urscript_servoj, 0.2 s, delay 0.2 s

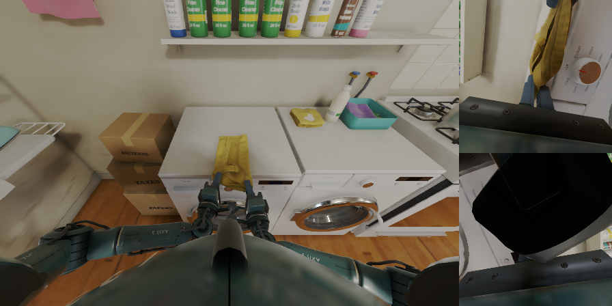R joints 15 31 -73 109 -66 -64 6, 432 -67 873, 99 13 -6, 6 -1 100, 4. L joints 33 29 -88 102 -57 -68 15, 471 42 869, 98 -19 -7, -7 -2 -100, 6. Torso joints 429. Base. Head 0 45. Camera 111 0 1359, 71 0 -71, 0 -100 0
servoj([0.2538, 0.5419, -1.2738, 1.9010, -1.1569, -1.1107, 0.1118]) # right
rq_move(246) # right
servoj([0.5693, 0.5075, -1.5402, 1.7790, -0.9923, -1.1859, 0.2576]) # left
rq_move(240) # left
set_torso([0.429])
set_base([0.000, 0.000, 0.0000])
set_head([-0.0004, 0.7844])

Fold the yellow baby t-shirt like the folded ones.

servoj([0.2760, 0.5586, -1.2309, 2.0323, -0.9221, -1.1348, -0.0689]) # right
rq_move(253) # right
servoj([0.6136, 0.5360, -1.5153, 1.8979, -0.7773, -1.1961, 0.1282]) # left
set_base([0.000, 0.000, 0.0003])
